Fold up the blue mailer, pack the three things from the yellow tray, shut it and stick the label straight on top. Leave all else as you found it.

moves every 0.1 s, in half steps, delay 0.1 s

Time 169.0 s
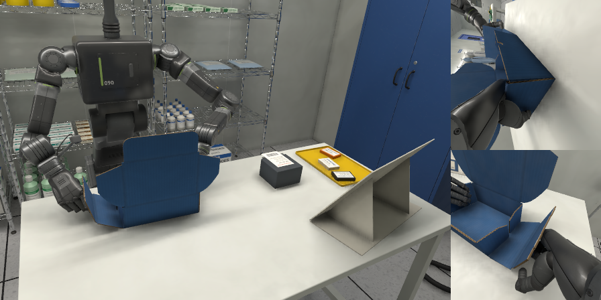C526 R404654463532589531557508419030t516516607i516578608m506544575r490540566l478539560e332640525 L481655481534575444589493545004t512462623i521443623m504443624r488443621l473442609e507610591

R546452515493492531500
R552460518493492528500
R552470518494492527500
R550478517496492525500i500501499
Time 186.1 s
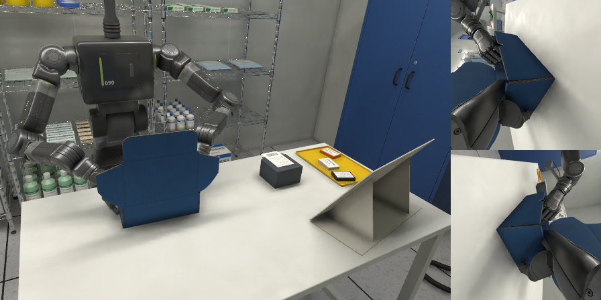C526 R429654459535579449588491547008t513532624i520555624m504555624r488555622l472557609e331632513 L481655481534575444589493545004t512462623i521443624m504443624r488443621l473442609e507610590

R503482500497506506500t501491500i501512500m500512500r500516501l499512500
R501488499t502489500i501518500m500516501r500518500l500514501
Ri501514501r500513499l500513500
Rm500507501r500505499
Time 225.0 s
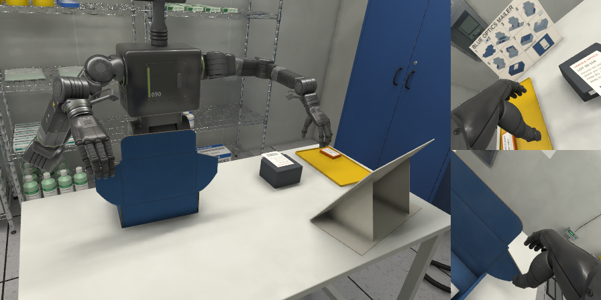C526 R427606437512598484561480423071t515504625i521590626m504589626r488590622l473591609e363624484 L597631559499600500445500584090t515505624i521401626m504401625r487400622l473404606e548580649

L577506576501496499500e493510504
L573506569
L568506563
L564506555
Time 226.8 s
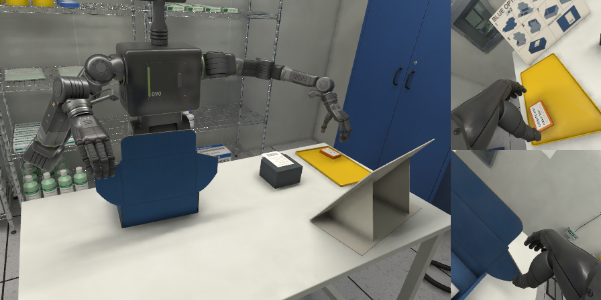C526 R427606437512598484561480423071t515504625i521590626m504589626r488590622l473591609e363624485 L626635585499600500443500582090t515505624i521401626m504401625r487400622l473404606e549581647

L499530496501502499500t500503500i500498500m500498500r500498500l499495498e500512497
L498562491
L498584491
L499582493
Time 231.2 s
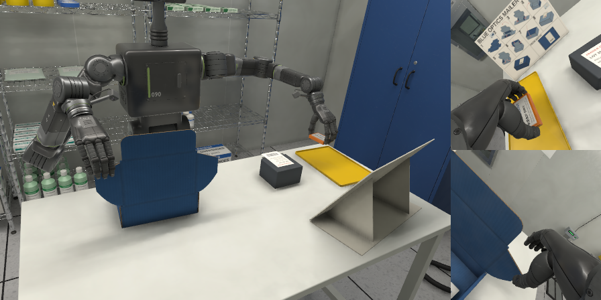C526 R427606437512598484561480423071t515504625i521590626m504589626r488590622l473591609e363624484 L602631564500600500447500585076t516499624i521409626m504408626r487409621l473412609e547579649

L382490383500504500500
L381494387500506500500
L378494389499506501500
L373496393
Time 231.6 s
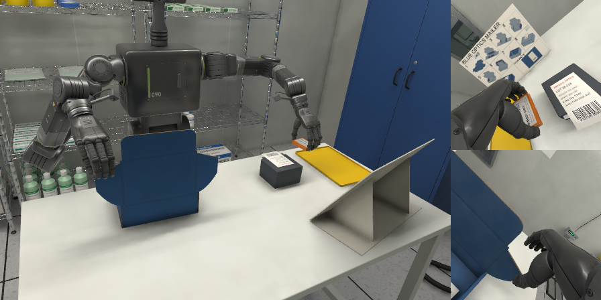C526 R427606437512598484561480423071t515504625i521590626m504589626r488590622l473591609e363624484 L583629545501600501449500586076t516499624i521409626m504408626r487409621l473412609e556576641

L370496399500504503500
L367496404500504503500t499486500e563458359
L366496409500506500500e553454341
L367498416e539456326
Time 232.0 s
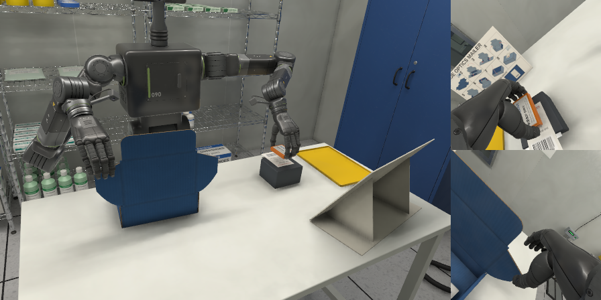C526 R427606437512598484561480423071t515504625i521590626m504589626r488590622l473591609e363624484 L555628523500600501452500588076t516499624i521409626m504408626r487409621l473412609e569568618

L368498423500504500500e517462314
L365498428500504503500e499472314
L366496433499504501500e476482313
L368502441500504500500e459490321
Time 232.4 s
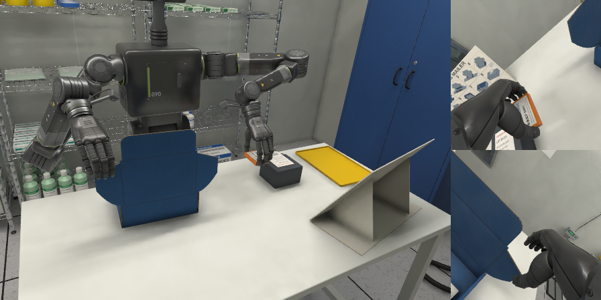C526 R427606436512598484561480423071t515504625i521590626m504589626r488590622l473591609e363624484 L532628509501600501454500589076t515499624i521409626m504408626r487409621l473412609e573560583

L371498447499504501500e441492334
L374500450499504501500
L380500455500504500500
L386498455500504500500
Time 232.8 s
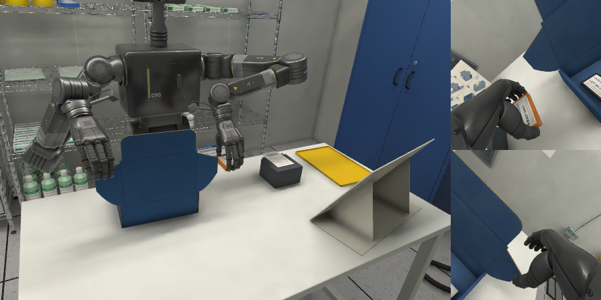C526 R427606436512598484561480423071t515504625i521590626m504589626r488590622l473591609e363624484 L503629496500600500457500590076t515499624i521409626m504408626r487409621l473412609e563559550

L393500457500504500500e414506397
L401500460499504501500e416506414
L408500464499504501500e419504428
L417502468e421510440
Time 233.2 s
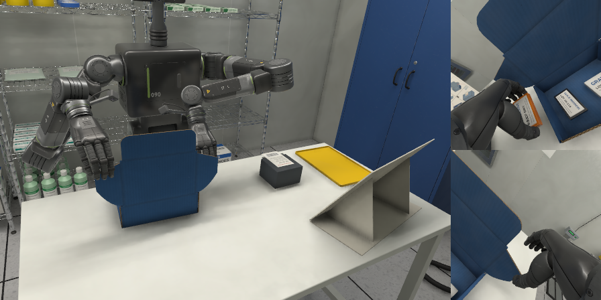C526 R427606436512598484561480423071t515504625i521590626m504589626r488590622l473591609e363624484 L482629487501600500459500591076t515499624i521409626m504408626r487409621l473412609e546560529

L424502467e430510450
L435506467e435512459
L446508471
L468506483
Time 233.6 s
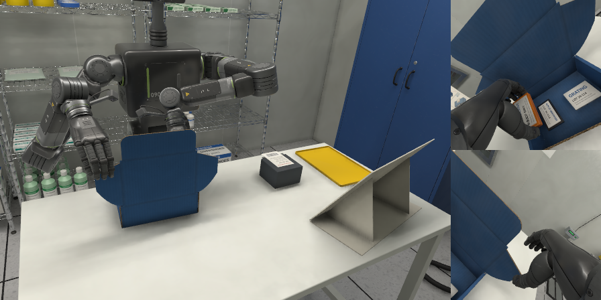C526 R427606436512598484561480423071t515504625i521590626m504589626r488590622l473591609e363624484 L468630481500600501460500592076t515499624i521409626m504408626r487409621l473412609e532562519

hold
L501498501
L503498503
hold
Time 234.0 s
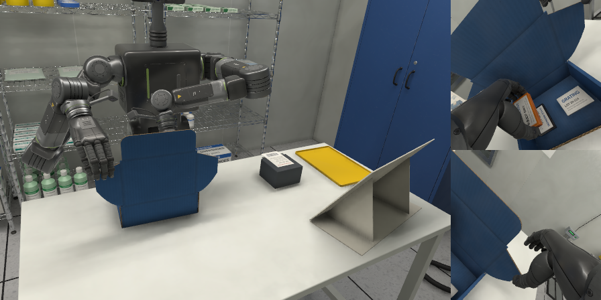C526 R427606436512598484561480423071t515504625i521590626m504589626r488590622l473591609e363624484 L462631478500600500460500592076t515499624i521409626m504408626r487409621l473412609e528564516

hold
hold
L503498506
hold
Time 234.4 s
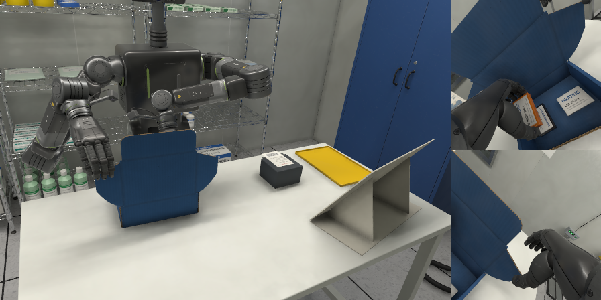C526 R427606436512598484561480423071t515504625i521590626m504589626r488590622l473591609e363624484 L462631478500600500460500592076t515499624i521409626m504408626r487409621l473412609e528564516

hold
hold
hold
L501532501
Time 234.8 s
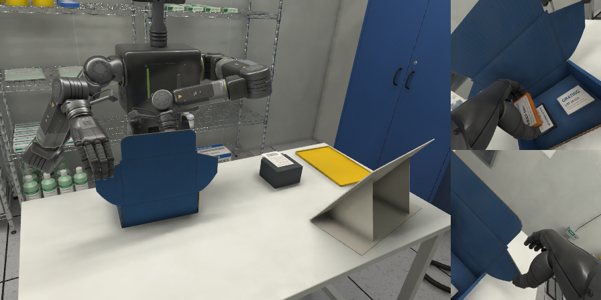C526 R427606436512598484561480423071t515504625i521590626m504589626r488590622l473591609e363624484 L462631478500600500460500592076t515499624i521409626m504408626r487409621l473412609e528564516

L503568503
L503592503e489554494
L503588503500502500500e487546495
L501570501
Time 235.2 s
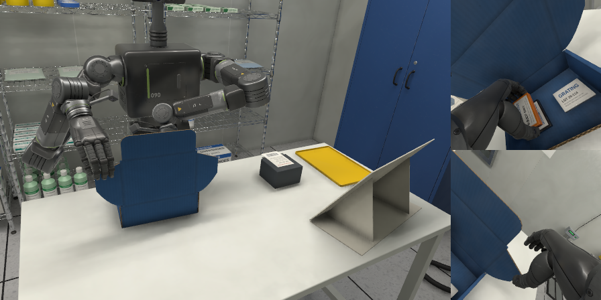C526 R427606436512598484561480423071t515504625i521590626m504589626r488590622l473591609e363624484 L462642478500600500460500592076t515499624i521409626m504408626r487409621l473412609e527570516

L500554506
L500526503
Lt499489501i499506500m500503500r501503500l500499500
L503502503t500496500i500502500m500501500r500501500
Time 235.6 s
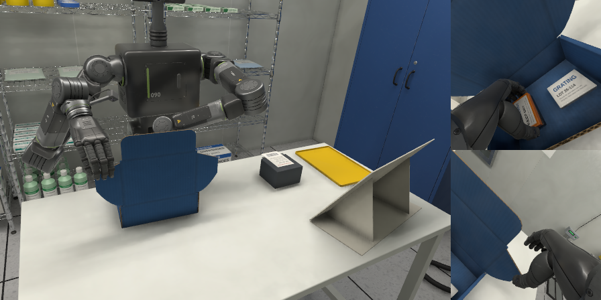C526 R427606436512598484561480423071t515504625i521590626m504589626r488590622l473591609e363624484 L462653478500600500461500592076t515499624i521409626m504408625r487409621l473412609e526577515

Lt500501500i500499500m500499500r500499500
Lt500501500i500498500m500498500r500498500l500499500
Lt500501500i500498500m500498500r500498500l500498499
Lt500502500i500498500m500497500r500497500l500498499
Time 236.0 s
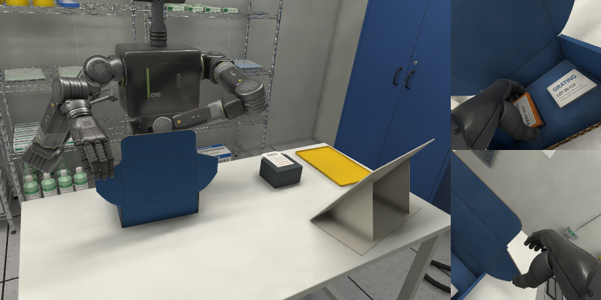C526 R427606436512598484561480423071t515504625i521590626m504589626r488590622l473591609e363624484 L462653479500600500461500592080t515501624i521407626m504407625r487407621l473410609e526577516

Lt500504500i500495500m500495500r500494500l499494498
Li500496500l499493497
Ll499492497
Ll499494497
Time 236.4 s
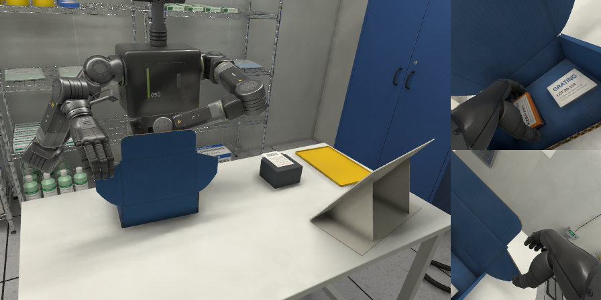C526 R427606436512598484561480423071t515504625i521590626m504589626r488590622l473591609e363624484 L463653479500600501461500592088t515505624i521402626m504402626r487402621l473407608e526577516

hold
hold
L500492503
L500462503
L501428501
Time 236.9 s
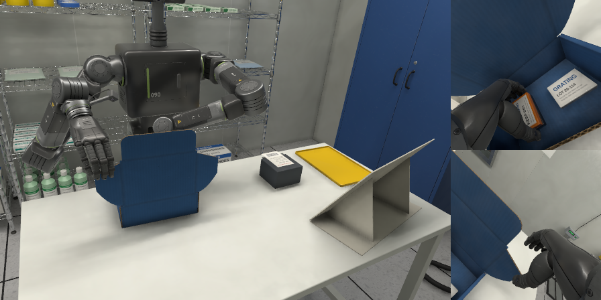C526 R427606436512598484561480423071t515504625i521590626m504589626r488590622l473591609e363624484 L463653479500600501461500592089t515505624i521402626m504402625r487401621l473405607e526577516

L500406500e510440502
L500408503
L500438503
L500474503
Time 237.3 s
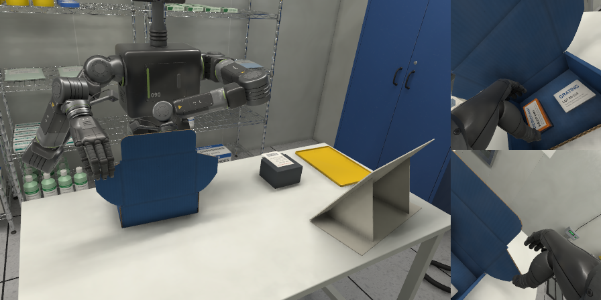C526 R427606436512598484561480423071t515504625i521590626m504589626r488590622l473591609e363624484 L462638478500600500461500592089t515505624i521402626m504402625r487401621l473405607e528567516

hold
hold
hold
R539458486503490503500e515454451 L509448498500498500500t500493501i500505500m500505500r500507500l500507502
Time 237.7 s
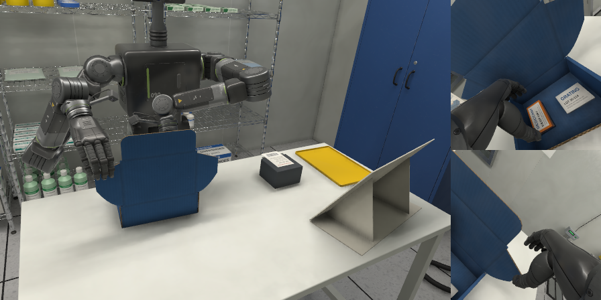C526 R427606436512598484561480423071t515504625i521590626m504589626r488590622l473591609e363624484 L462635478500600500461500592089t515505624i521402626m504402625r487401621l473405607e528566516

R578424467505478506500e534406407 L515394492t500487501i500510500m500511500r500512500l500512502
R613420446507472507500e564392395 L522356485499496501500t500487500i500511500m500512500r500513500l499513501
R629452440507472507500 L523356487500496500500t500490500i500511500m500512500r500513500
R636478439505472506500 L525350486500496500500t500491500i500511500m500511500r500506500
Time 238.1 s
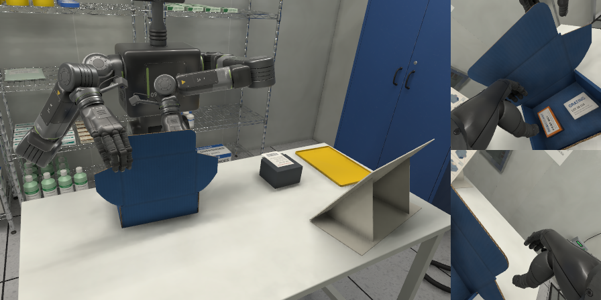C526 R442595429510599490571486431071t515504625i521590626m504589626r488590622l473591609e370611470 L465615476500600500459500591065t515493625i521413626m504413626r487414621l473419609e531556519

R630494444505474506500 L526348484500496500500t500499500i500501500m500501500r500503500l500498500
R608506453504480504500 L532350479500496500500t500493499i500502499m500501499r500503500l500500501e507428531
R588510463501484501500 L544358471500496500500t501487498i500505499m500503499l500501500e510434534
R552508480 L566384454500496500500t501485498i500508499m500505499
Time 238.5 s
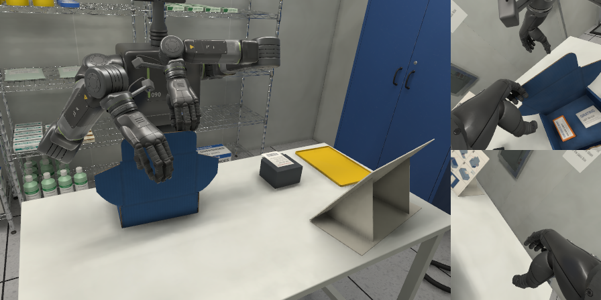C526 R465594418507600495582492443071t515504625i521590626m504589626r488590622l473591609e390601461 L471586472500600500457500590051t515485624i521419625m504419625r487421621l472419609e533542524

R522504494 L587418438500496500500t501488499i500508500m500506500
R504500502 L604454424t499507501i500499501m500500501
L608478423497496500500m500499501
L607494424497496500500e521518508
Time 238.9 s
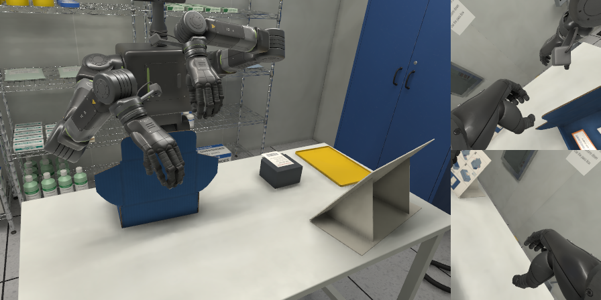C526 R469595416508600495583491445071t515504625i521590626m504589626r488590622l473591609e395600461 L487572459500600501455499589038t516478624i521425625m504424625r487422621l472421609e537537529

L603500428497496500500e514516504
L592504435e507514499
L581506443499496499500e502518493
L569510451e498520489
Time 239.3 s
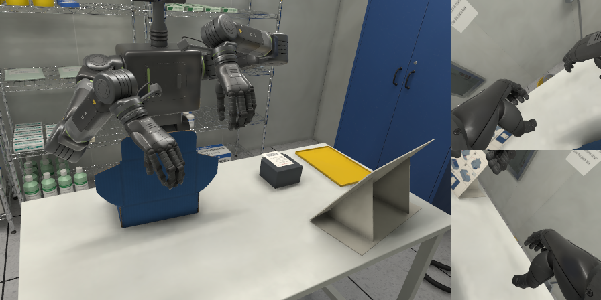C526 R469595416508600495583491445071t515504625i521590626m504589626r488590622l473591609e395600461 L507572445499600500453499588046t515484624i521423626m504423625r487422621l472421609e540540530

L556510460e496518490
L534508478
hold
hold
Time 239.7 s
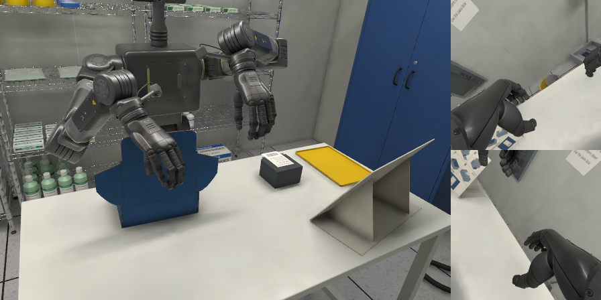C526 R469595415508600495583491445071t515504625i521590626m504589626r488590622l473591609e395600461 L516574438500600501452499588046t515484624i521423626m504423625r487422621l472421609e540543529

hold
hold
L501498501
hold
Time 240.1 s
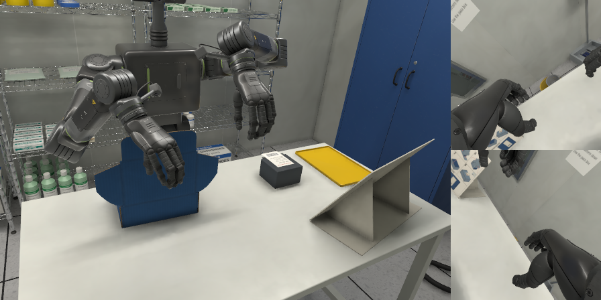C526 R469595416508600495583491445071t515504625i521590626m504589626r488590622l473591609e395600461 L516574438500600500452500588046t515484624i521423626m504423625r487422621l472421609e540543529

R504496504
hold
hold
hold
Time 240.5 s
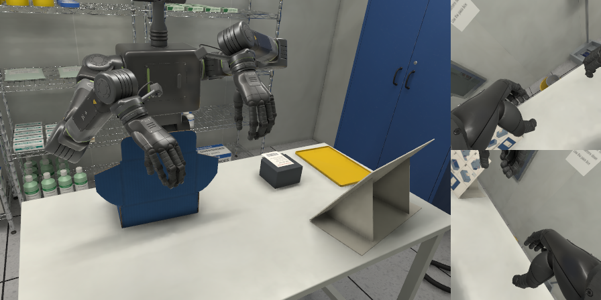C526 R470595416508600495583491445071t515504625i521590626m504589626r488590622l473591609e396600461 L516574438500600500452500588046t515484624i521423626m504423625r487422621l472421609e540543529

hold
B494496498
B483490494
B470482490
B458475486
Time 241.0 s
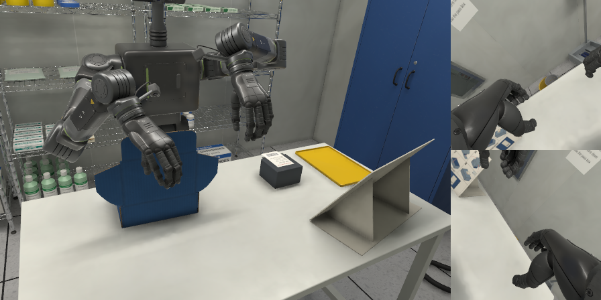C526 R468596416507600495583492445071t515504625i521590626m504589626r488590622l473591609e392600462 L514575438500600500452499588046t515484624i521423626m504423625r487422621l472421609e537543530

B450470483
R491496505500500500500 B446468481
B447469481
B451471483
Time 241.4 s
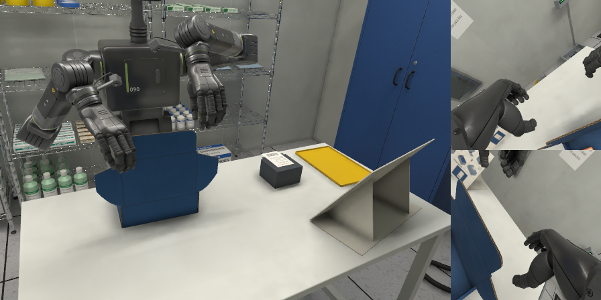C526 R436594430507600495580491440071t515504625i521590626m504589626r488590622l473591609e368600476 L483573449501600500457501590046t515484624i521423626m504423625r487422621l472421609e517543537

B458476486
B470482490
B483490494
hold
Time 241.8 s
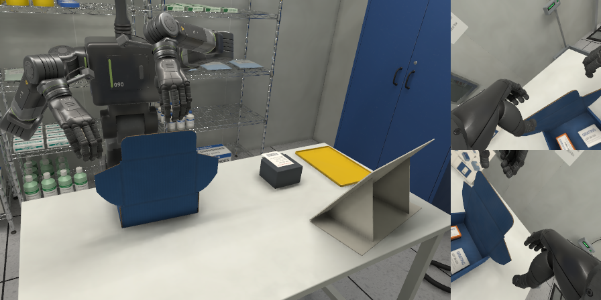C526 R416594440507600494578491437071t515504625i521590626m504589626r488590622l473591609e349600490 L464573457501600500460500592046t515484624i521423626m504423625r487422621l472421609e498543544

hold
hold
hold
hold
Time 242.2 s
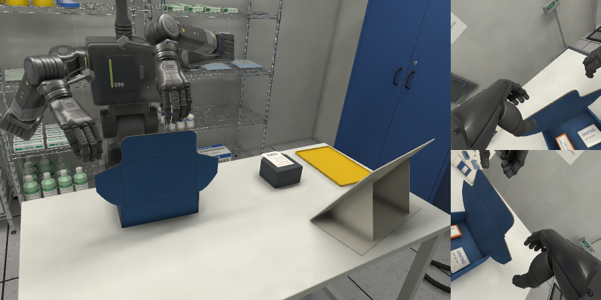C526 R417595439506600495578492437071t515504625i521590626m504589626r488590622l473591609e347600491 L465574456500600500460500592046t515484624i521423626m504423625r487422621l472421609e497543545

hold
hold
hold
hold
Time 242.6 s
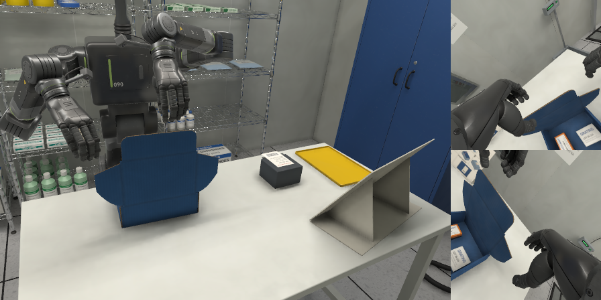C526 R415595440507600495577491437071t515504625i521590626m504589626r488590622l473591609e346600491 L464573457500600500460500592046t515484624i521423626m504423625r487422621l472421609e496543545

hold
hold
R500506503 L503506503
R501518499 L506516500
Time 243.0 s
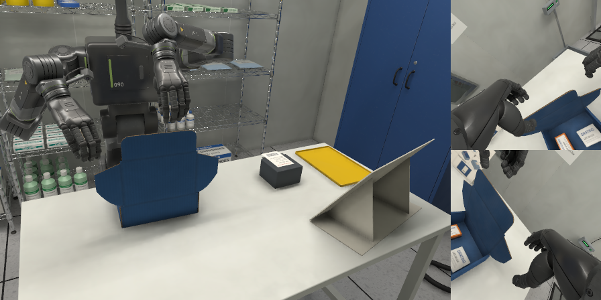C526 R416595439507600495577491437071t515504625i521590626m504589626r488590622l473591609e347600491 L464574456500600500460500592046t515484624i521423626m504423625r487422621l472421609e496543545

R504526496 L506524497
R506524497 L506524497
R504516499 L504514499
hold
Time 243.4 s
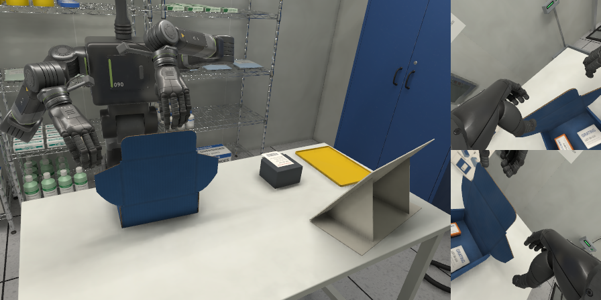C526 R417600438507600495577492437071t515504625i521590626m504589626r488590622l473591609e346602492 L465579455500600500460500592046t515484624i521423626m504423625r487422621l472421609e497546544

hold
hold
hold
R498518507500498500500 L501530504t500497500i500504500m500503500r500502500l500504500
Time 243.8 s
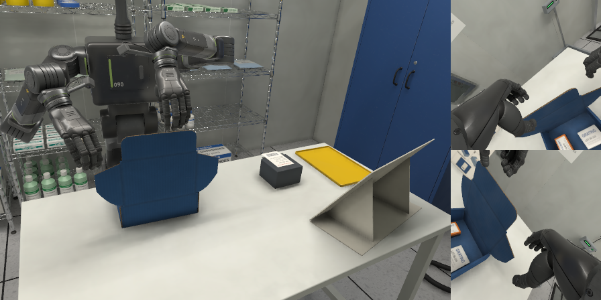C526 R417600438507600495577491437071t515504625i521590626m504589626r488590622l473591609e346602492 L465579455500600500460500592046t515484624i521423626m504423625r487422621l472421609e497546544

R497540508 L500564506t500494500i500506500m500505500r500505500l500506500
R494558511 L498588507i500506500m500505500l500506500
R497556511 L497582506t500496500i500506500m500505500r500505500l500506500e514536501
R495556513 L497584506t500496500i500506500m500505500r500504500l500506500
